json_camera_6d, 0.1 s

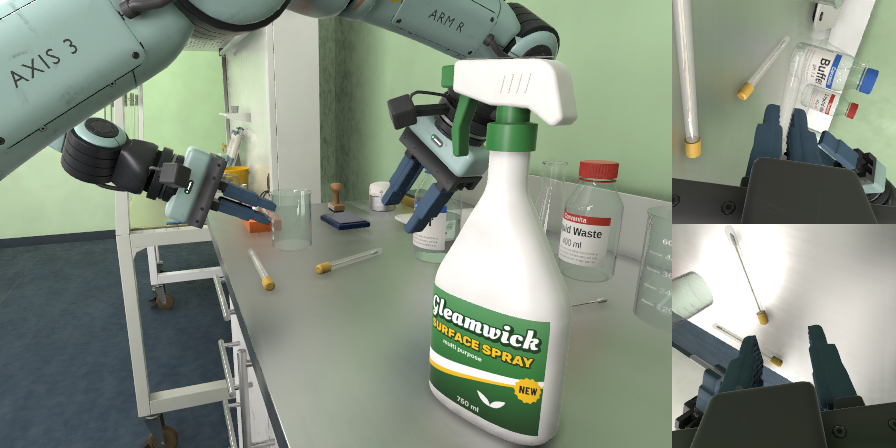R 88 -18 601, -40 71 59, 51 70 -50, 40. L -102 -19 666, 87 32 38, 39 -92 -10, 9. Camera 240, -1 -97 -25
{"right": {"position": [0.088, -0.018, 0.601], "rotation": [0.766, -0.099, 0.635, 0.506, 0.701, -0.502], "gripper": 0.040}, "left": {"position": [-0.102, -0.019, 0.666], "rotation": [-0.320, -0.238, 0.917, 0.385, -0.917, -0.104], "gripper": 0.009}}

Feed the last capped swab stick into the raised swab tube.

{"right": {"position": [0.111, -0.004, 0.591], "rotation": [0.808, -0.106, 0.580, 0.502, 0.639, -0.583], "gripper": 0.040}, "left": {"position": [-0.101, -0.019, 0.666], "rotation": [-0.320, -0.238, 0.917, 0.386, -0.917, -0.103], "gripper": 0.000}}
